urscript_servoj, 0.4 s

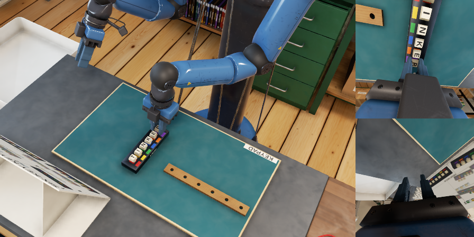R joints 15 -8 134 0 -98 25, 440 -312 169, 46 -12 -88, 59 78 20, 30. L joints -31 13 93 2 -105 31, 452 -21 55, 0 -5 -100, -2 -100 5, 17. Torso joints 725. Base. Camera 1120 386 1015, -58 -30 -76, -52 85 6
servoj([0.2628, -0.1327, 2.3459, 0.0011, -1.7114, 0.4308]) # right
rq_move(173) # right
servoj([-0.5454, 0.2316, 1.6245, 0.0434, -1.8263, 0.5390]) # left
rq_move(208) # left
set_torso([0.725])
set_base([0.000, 0.000, 0.0000])

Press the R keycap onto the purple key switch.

servoj([0.2623, -0.1329, 2.3440, 0.0008, -1.7100, 0.4311]) # right
servoj([-0.5444, 0.2324, 1.6126, 0.0446, -1.8176, 0.5377]) # left
rq_move(173) # left
set_base([0.000, 0.000, -0.0002])
